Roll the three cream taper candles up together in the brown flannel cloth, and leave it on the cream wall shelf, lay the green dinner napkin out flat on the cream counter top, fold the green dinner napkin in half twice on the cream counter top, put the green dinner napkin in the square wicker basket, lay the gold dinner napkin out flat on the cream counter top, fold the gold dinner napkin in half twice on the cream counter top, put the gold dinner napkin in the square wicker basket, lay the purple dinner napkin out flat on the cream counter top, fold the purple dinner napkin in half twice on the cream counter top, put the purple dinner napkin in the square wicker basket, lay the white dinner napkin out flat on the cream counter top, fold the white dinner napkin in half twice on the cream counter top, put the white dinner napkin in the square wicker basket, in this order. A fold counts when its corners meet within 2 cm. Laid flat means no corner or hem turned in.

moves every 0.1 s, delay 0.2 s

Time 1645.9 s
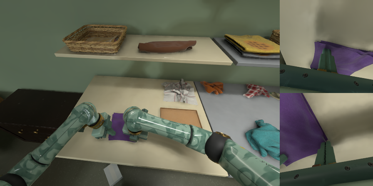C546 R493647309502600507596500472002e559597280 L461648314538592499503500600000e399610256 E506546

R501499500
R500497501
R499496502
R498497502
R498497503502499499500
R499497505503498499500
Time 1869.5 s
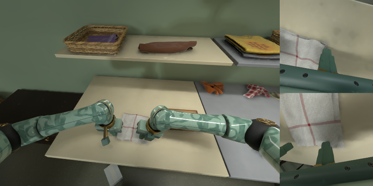C546 R498644309463593506592538491000e586583283 L463644311506600503401505511000e392588285 E506546

hold
R500500500
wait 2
L500501500
L500502500
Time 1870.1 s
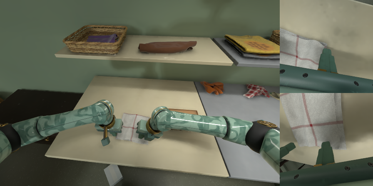C546 R497644310460592507591540491000e586584282 L463644311506600503401505511000e392588285 E506546

L500504500
L500505499
L501505499
L501504499
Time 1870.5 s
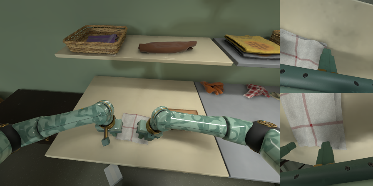C546 R497644310460592507591540491000e586584282 L463645311506600503401505511000e392588285 E506546

hold
L501500500
L502500500
L503500500
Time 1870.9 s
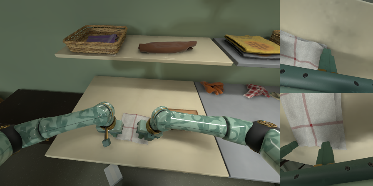C546 R497644310460592507591540491000e586584282 L463647311506600503401505511000e393589284 E506546

L503500499
L503500499
L503500499
L503500500
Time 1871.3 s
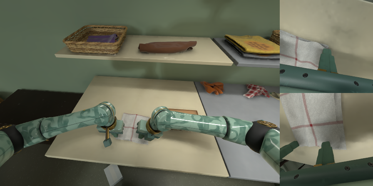C546 R497644310460592507591540491000e586584282 L464647311506600503401505511000e394590285 E506546

hold
L501499500
hold
hold
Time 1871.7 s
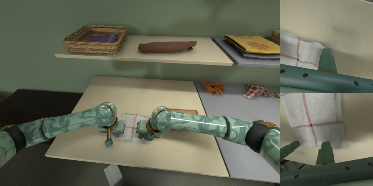C546 R497644310460592507591540491000e586584282 L465647311506600503401505511000e395590285 E506546

L500500499
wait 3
L500497500
R501499499 L500494500
R502499499 L499491500
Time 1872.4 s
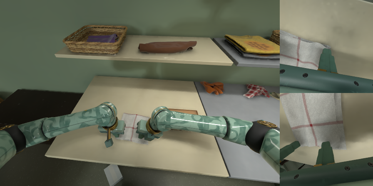C546 R497644310460592507591540491000e586584282 L465647311506600503401505511000e395590285 E506546

R503499499 L499490499500501500500e499498501
R503498499 L498490500500504500500e498498501
R504498499 L496492501500507500500
R504498499 L492493503501511500500
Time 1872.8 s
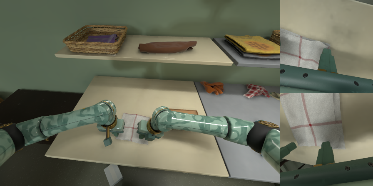C546 R498643309460592507591540491000e587584282 L465643311506600503401505513000e394589286 E506546

R504498498500500501500 L489493505501515500500
R504498498 L487493506501517500500
R504499498 L487494507501519500500
R504499499 L489496507501519500500
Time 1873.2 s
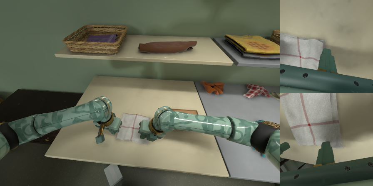C546 R500643309460591508591541491000e589583281 L461640313507600503405505531000e391586286 E506546

R503499499 L492497507501518500510
R502498498 L495497507501517500506
R501499498500501499510 L497497507501517501500
R501500499500501498507 L497497507501517501500
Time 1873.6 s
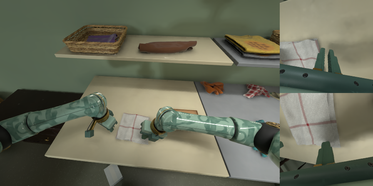C546 R501642308460591508591541491000e591583280 L457638316508600502417505556010e388584285 E506546

R500500499500501498500 L498497508501517501507
R500500499500502498504 L498498508501516501500
R500500498499503497506 L498498509501516500508
R500500498499503496500 L498498510501517500500
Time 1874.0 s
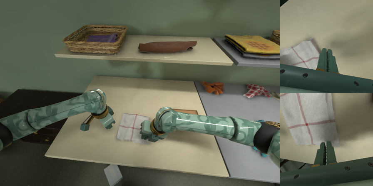C546 R502642308462592508592539489005e590583281 L456637319507600501434503575008e388583286 E506546

R500500498499503496503 L498498510501517501503
R500500498500503496500 L499498510501517501500
R500500498500503496503 L499498510501517501500
R500500498499503496500 L500498510501517500500
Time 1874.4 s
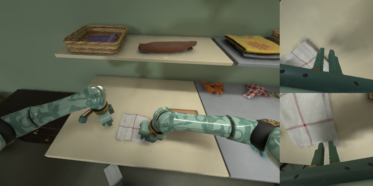C546 R502642307467594508593534485013e588582282 L455637324506600501455502589013e389582287 E506546

R500500498499503496504 L500498510501517500505
R499499498499503496500 L500499509501517501500e506503503
R500499498499503495503 L500499509501517501500e506503502
R500500498499504495500 L500499508501516501500e506502503
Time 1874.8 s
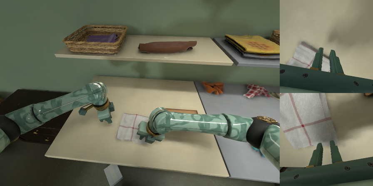C546 R501643306473596509594528480020e586581284 L455636328506600500480501598018e391582289 E506546

R499500499499504495503 L500499508501516501505
R500500499499503495500 L501500508501517501500
R500500499499503496503 L503500509501517501503
R500500498499504496500 L504500508501516501500
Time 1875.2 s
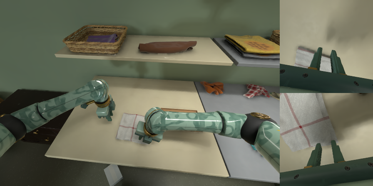C546 R501643306481598508594521474026e582580287 L455636332505600499505500600023e394583291 E506546

R500500499499504496500 L505500508501516501503
R500500500499503496500 L506501508501517501500
R500500500499504496503 L507502508501517501503
R500500499499505496500 L508501508501516501500
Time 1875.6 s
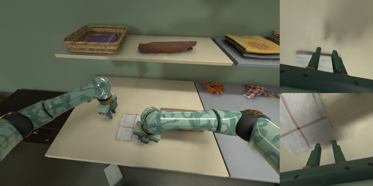C546 R501643306487599508594515469029e579579289 L457636336503600499530500595029e397583293 E506546

R500501499499505496500 L508501507501516501503
R500502500498505496500 L508501506501517501500
R500502500498505496500 L508502506501517501503
R500502500498505496500 L508502506501516501500
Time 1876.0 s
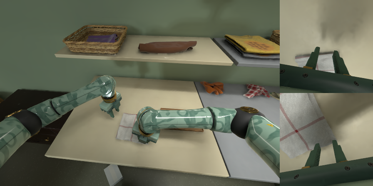C546 R501643305494600506592508462032e575578291 L461637339502600499553500585035e402584295 E506546

R500502499499505496504 L508501505501516501500
R500502499499505496500 L507501503501516500500
R500502500498504497500 L505502501500516500503
R499501500498504497500e493502500 L505502501500516500500
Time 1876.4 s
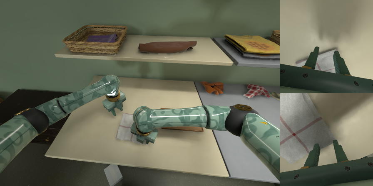C546 R501645305500600504589502455036e571577292 L464638342500600500573500569038e407585297 E506546

R500501500499504497500 L505502501501516500500
R501501499499503497500 L505502500501516500500
R500501499499503498503 L506503500500517500500
L506503500500517500500
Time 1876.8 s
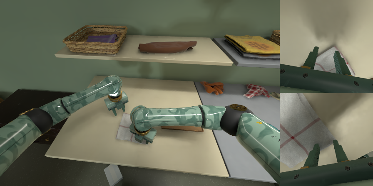C546 R501645306505600501586497449036e568577293 L466640342500600500587500549041e409585298 E506546

R500500499500501499500 L505503500501517500503
L504503500501517500500e506506499
L504503500500517500500
L504502500500515500500
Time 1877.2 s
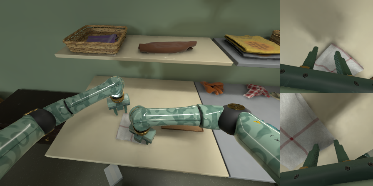C546 R501646305506600500585495447039e567577293 L468641342500600500597500525044e411586298 E506546

L504502500500514500500
L503502500500513500500
L502502499500512500503
L502501499501510500500
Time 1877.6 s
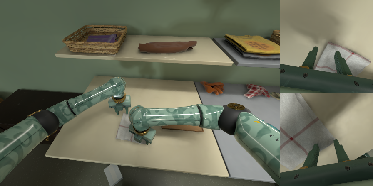C546 R501646305507600500585495447039e567577293 L470642343500600500600500502044e414588298 E506546

L501500500501507500500
L501499500500504500500
hold
L500500499
